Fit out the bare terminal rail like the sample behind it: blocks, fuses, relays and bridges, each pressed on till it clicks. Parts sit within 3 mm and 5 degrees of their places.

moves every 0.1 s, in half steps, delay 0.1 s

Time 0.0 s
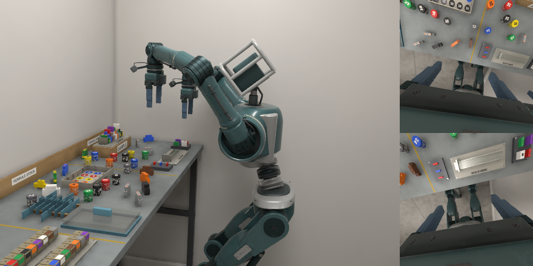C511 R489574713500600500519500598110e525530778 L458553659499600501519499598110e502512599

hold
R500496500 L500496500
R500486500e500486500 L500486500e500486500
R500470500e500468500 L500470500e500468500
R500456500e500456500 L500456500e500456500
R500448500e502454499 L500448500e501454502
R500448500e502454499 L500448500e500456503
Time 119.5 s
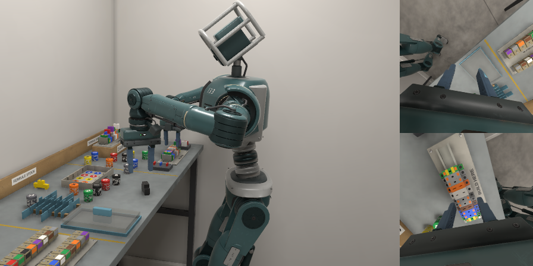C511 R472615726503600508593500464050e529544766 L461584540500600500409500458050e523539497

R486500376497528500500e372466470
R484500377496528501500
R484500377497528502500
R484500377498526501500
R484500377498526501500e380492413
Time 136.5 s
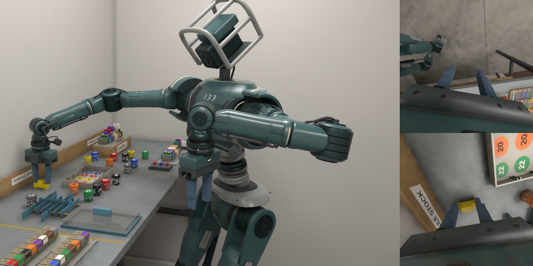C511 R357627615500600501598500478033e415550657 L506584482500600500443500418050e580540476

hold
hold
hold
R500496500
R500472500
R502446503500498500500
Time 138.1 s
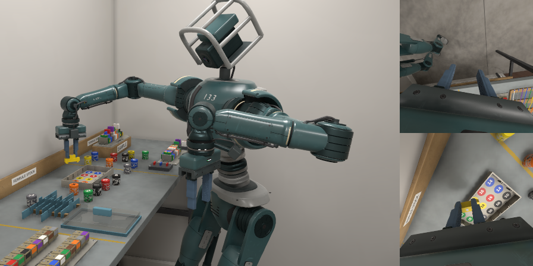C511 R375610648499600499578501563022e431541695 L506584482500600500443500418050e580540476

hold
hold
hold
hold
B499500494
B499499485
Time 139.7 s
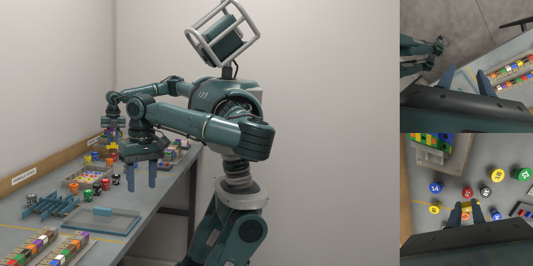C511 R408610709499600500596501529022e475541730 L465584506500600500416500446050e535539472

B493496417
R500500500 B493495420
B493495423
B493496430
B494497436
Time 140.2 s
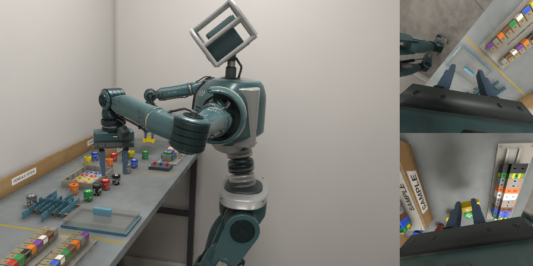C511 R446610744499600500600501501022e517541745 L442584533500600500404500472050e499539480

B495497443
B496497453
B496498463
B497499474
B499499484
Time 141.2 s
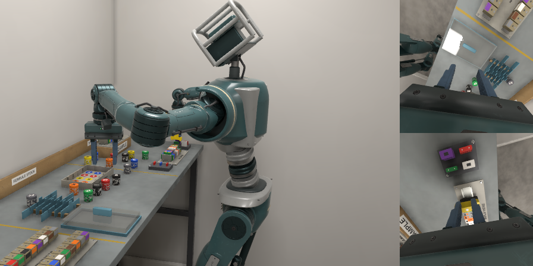C511 R476610760499600500598501481022e550541747 L432584554500600500400500491050e475540493

hold
R502534499
R504564495500498500500
R504568495
R500548497
R499532498
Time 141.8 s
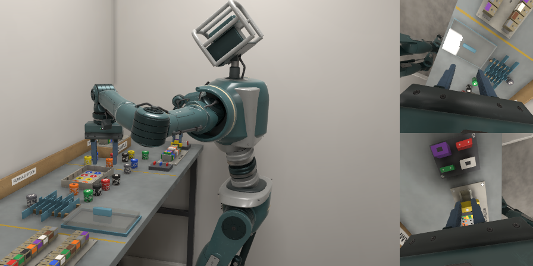C511 R477620759500600500598500482022e548543747 L432584554500600500400500491050e475540493

R499522498
R499518498
R501518502
R501526502
R501530502
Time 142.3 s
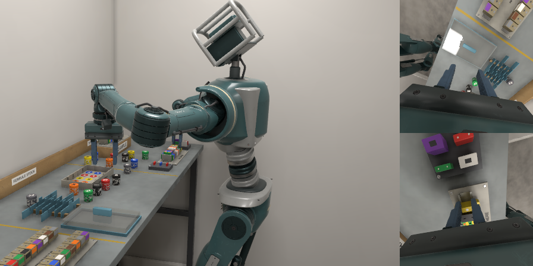C511 R477625759499600500598501482023e547545747 L432584553500600500400500491050e475539493

R502532503
hold
hold
R502518503
R502506503
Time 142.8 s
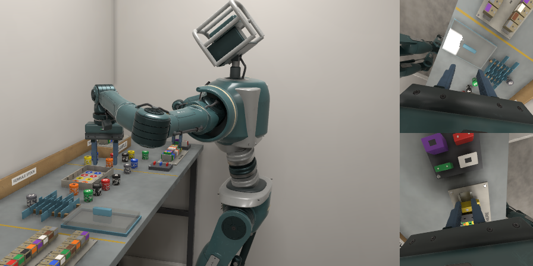C511 R477625758499600500598501482023e547545747 L432584553500600500400500491050e475540493

R501502502
R501498502
R501496502
hold
hold
R501496502500500500517
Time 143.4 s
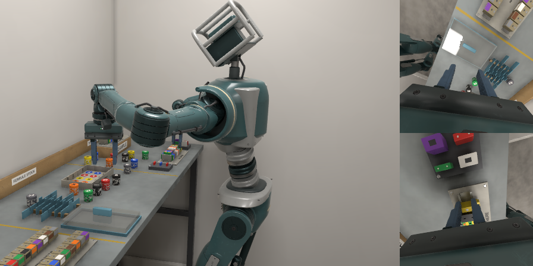C511 R477625758499600500598501482022e547545747 L431584554500600500400500491050e475540493

hold
hold
R500500500
R500496500
R501474502
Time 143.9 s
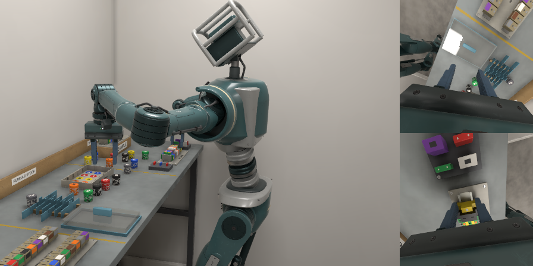C511 R477624759499600500598501482039e548545747 L431584554500600500400500491050e475540493

R505452511
R519454545
R534468583
R543486607500502497500
R542496608e498498501
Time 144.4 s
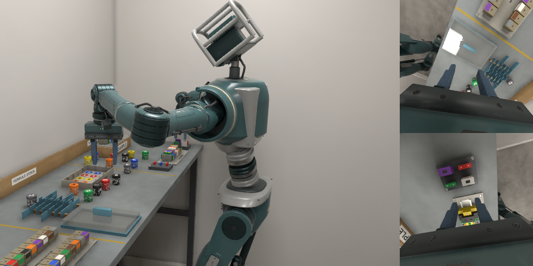C511 R482615771499600500598501482039e551543747 L432584554500600500400500491050e475540493

R534502586e491498501
R524500562e493498500
R513500532e496498501
hold
hold
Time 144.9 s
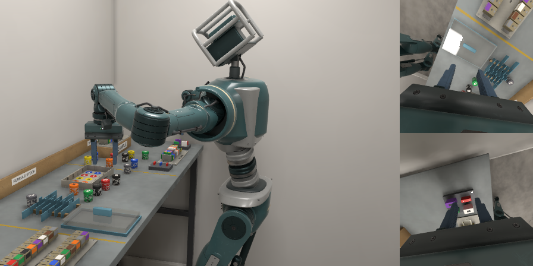C511 R489615787501600500598500481039e550543747 L432583554500600500400500491050e475539493

hold
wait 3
R497500500
hold
hold
hold
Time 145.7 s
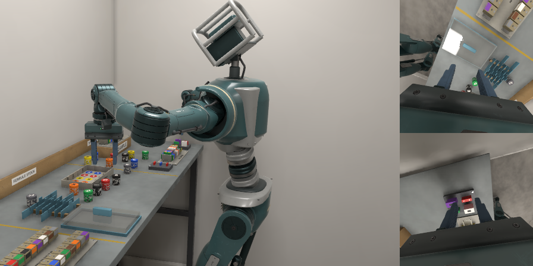C511 R488615787501600500598499481039e549543747 L432584554500600500400500491050e475539493

R499516496498500501495
R500532493
R499538496
R499534498
R500536500
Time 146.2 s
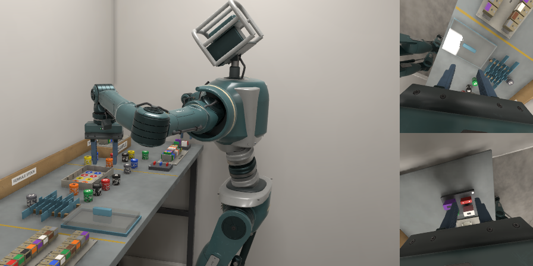C511 R488620786500600500598500481039e549544747 L432584554500600500400500491050e475539493

R502538499
R500526500501500502500
R500510500
hold
hold
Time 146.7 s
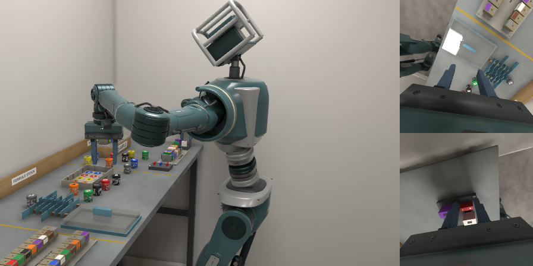C511 R488627786499600500598501482034e548546747 L432584554500600500400500491050e475539493

hold
hold
R498498501
R497498502499498498500
hold
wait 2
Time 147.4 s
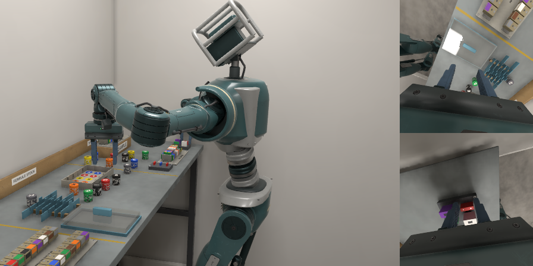C511 R488627786500600500598500482034e546546747 L432584554500600500400500491050e475539493

hold
hold
R502502499
R503502498
hold
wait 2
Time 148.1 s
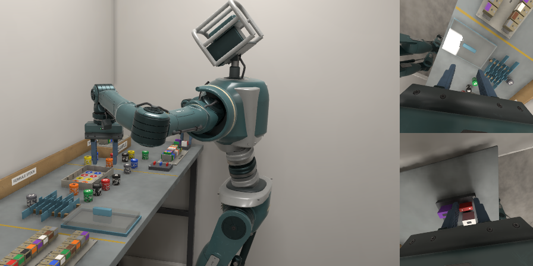C511 R488627786500600500598500482034e547546747 L432584554500600500400500491050e475539493

R500500500502502499480
hold
R500500500500500500500
R500500500
R500486500
R500460500
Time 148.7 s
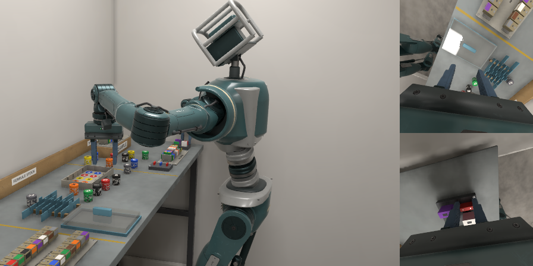C511 R488627786500600500598500482027e547546747 L432584554500600500400500491050e475539493

R496434483
R488422455
R479436425
R471466400
R466490385
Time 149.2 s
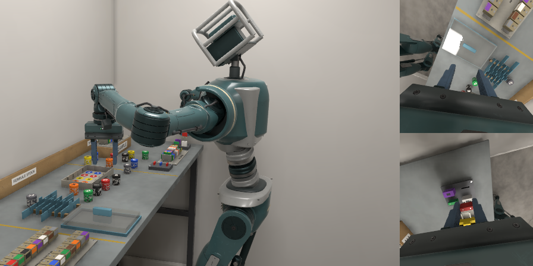C511 R486612778500600500598500482027e553543747 L432584554500600500400500491050e475539493

R466500382
R465502380e481492501 Le500502500
R465502380500502500500
R466500382
R466502382
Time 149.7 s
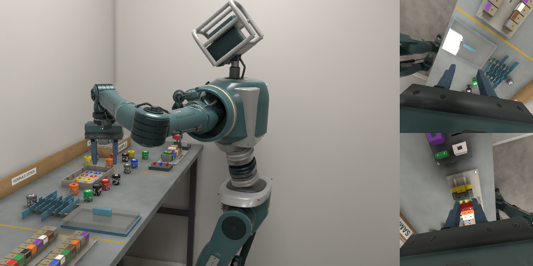C511 R476611745500600501598500481027e548541747 L432584554500600500400500491050e475540493

R471506400
R481516431
R491518462
R496512483
hold
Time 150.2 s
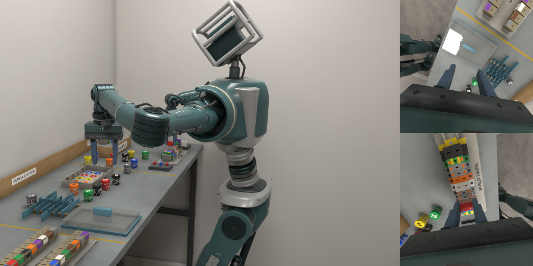C511 R470614725500600501598501481027e540542747 L431584554500600500400500491050e475540493

hold
hold
R498504501
R498506501500498500500
R498508501
R498506501
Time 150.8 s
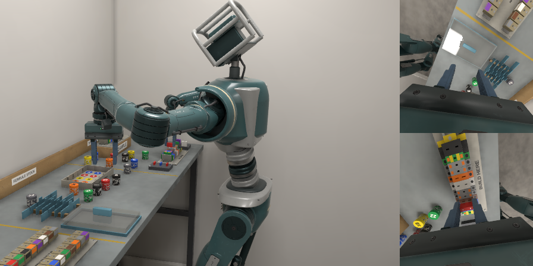C511 R470615725500600501598501482027e540542747 L432584554500600500400500491050e475540493

R500510500
R500514500
R500512500
Re494494499 Le498500501
hold
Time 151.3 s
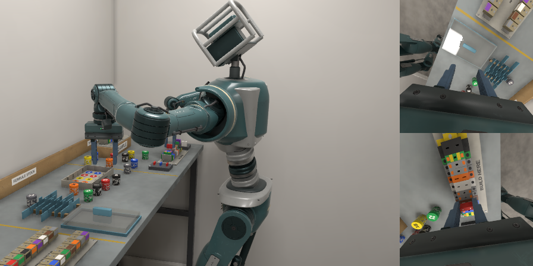C511 R470616725499600501598501482027e540543747 L432584553500600500400500491050e475540493

hold
R500520500
R500530500
R501536502
R501540502
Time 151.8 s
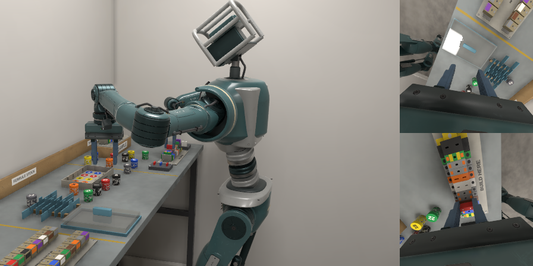C511 R470617725499600501598501482027e539542747 L432584553500600500400500491050e475540493

hold
R501538502
hold
hold
R501538502
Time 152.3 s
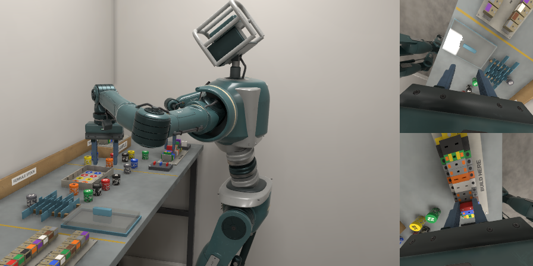C511 R470618725499600501598501482027e539542747 L432584553500600500400500491050e475540493

R501542502
R501544502
hold
hold
R501548502
R501550502
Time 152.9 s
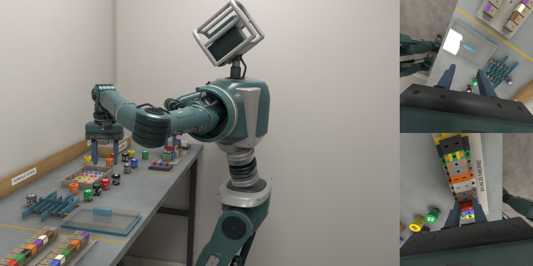C511 R470619725499600501598501482028e539543747 L432584553500600500400500491050e475540493

R501550502
hold
hold
R501526502
R501508502
R501500502
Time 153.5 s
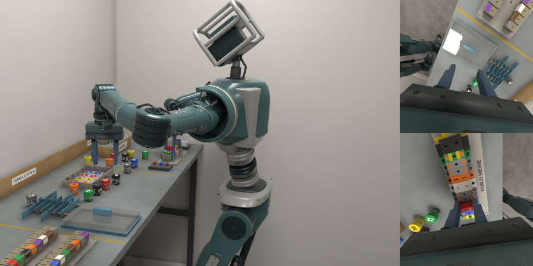C511 R470619725499600501598501482028e539543747 L432584553500600500400500491050e475540493

R500496500
hold
hold
hold
hold
R500496500502500499510
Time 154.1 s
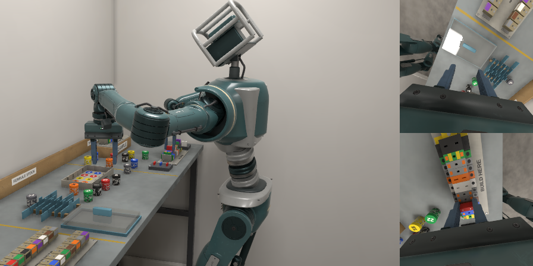C511 R470619725499600500598501482028e539543747 L431583554500600500400500491050e475540493

R500496500502500499507
hold
hold
R502488503
R502464510
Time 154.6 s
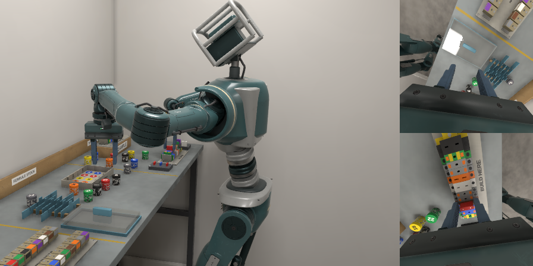C511 R470618725500600501598500482035e539542747 L432584554500600500400500491050e475540493

R504458537
R506472579
R509488611497500500500
R512498621
R512500621
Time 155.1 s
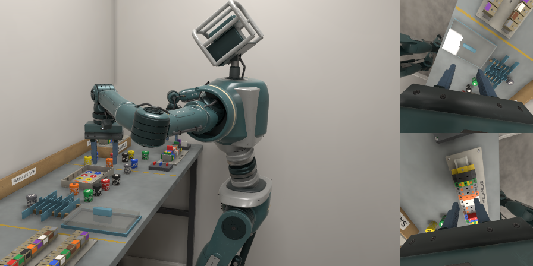C511 R471611743500600500598500482035e545541747 L432584554500600500400500491050e475540493

R512500621e499496498
R510502622
R509502624
R508510602
R506522567
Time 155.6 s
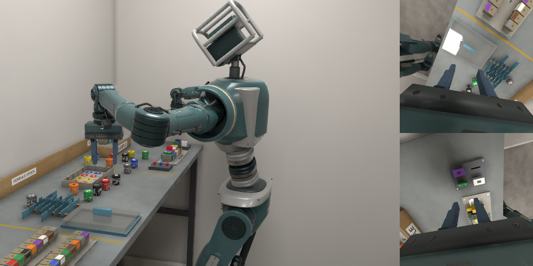C511 R475611774501600499598499482035e544542747 L432584554500600500400500491050e475540493

R503526535
hold
R500504503
hold
hold
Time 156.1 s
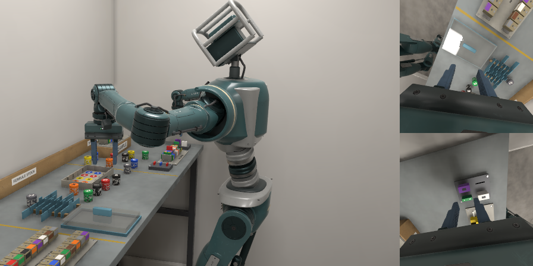C511 R475615781501600500598499482035e540543747 L432584554500600500400500491050e475540493

R500518497501502502500
R501532494
R502538496
R499534498
R498536501
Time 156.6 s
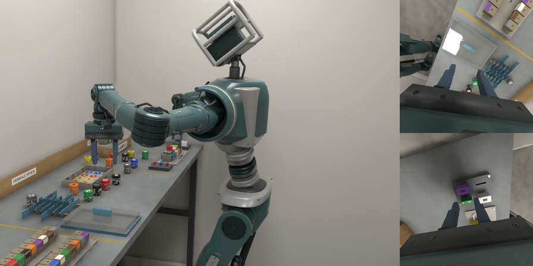C511 R475621780500600500598500481035e540545747 L432584554500600500400500491050e475540493

R500538500
R500526500
R500510500
hold
hold
R500500500500500500480
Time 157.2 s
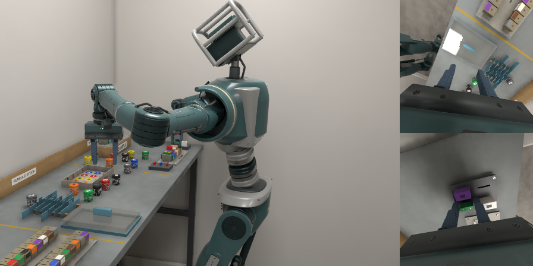C511 R475627780500600500598500481035e538547746 L432584554500600500400500491050e475540493

hold
hold
hold
R500484500
R500458500
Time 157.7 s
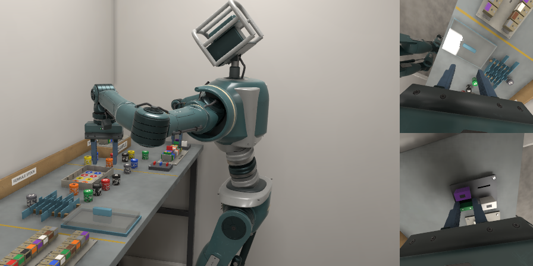C511 R475627780500600500598500481028e538547746 L432584554500600500400500491050e475540493

R499434481
R499424447
R497438412500498500500e539472504 Le501500502
R494468387
R493492375
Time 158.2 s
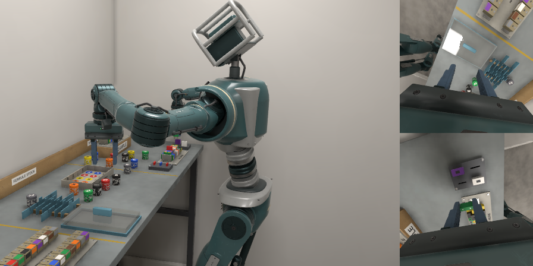C511 R475611768499600501598501482028e545542747 L432584554500600500400500491050e475540493

R494500370497500500500
R495506389
R497516419
R496518456
R497510482
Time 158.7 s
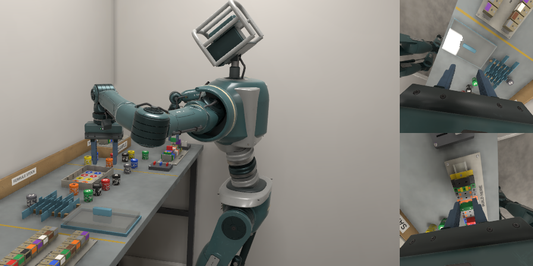C511 R473613741499600501598501482028e547542747 L432584554500600500400500491050e475540493

R499502496
hold
hold
R500506503
R500510503
R500510500
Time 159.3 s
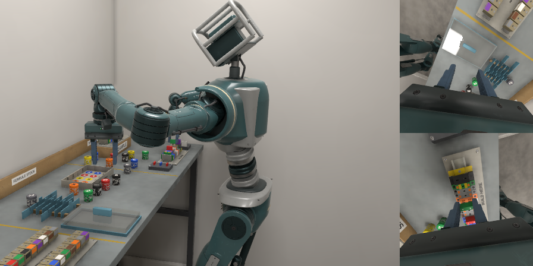C511 R473614740499600500598501482028e546542747 L432584554500600500400500491050e475540493

R500508500
R500510500
R500514500
R500512500
hold
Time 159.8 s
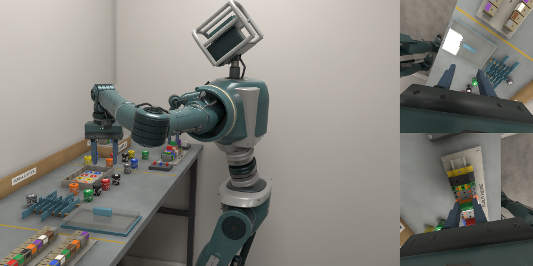C511 R473616740499600500598501482028e546543747 L432584554500600500400500491050e475540493

hold
R500518500499500498500
R502530499
R503534500
R503538500
R503538500
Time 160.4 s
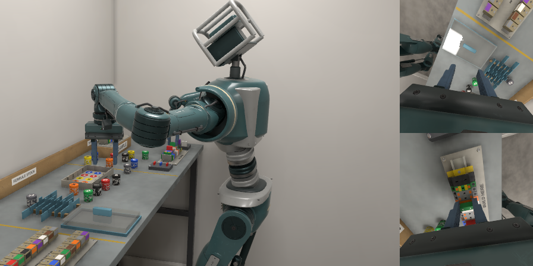C511 R473618740499600500598501482028e545543747 L432584553500600500400500491050e475540493

hold
hold
R503536500
R503542500
R503544500
hold
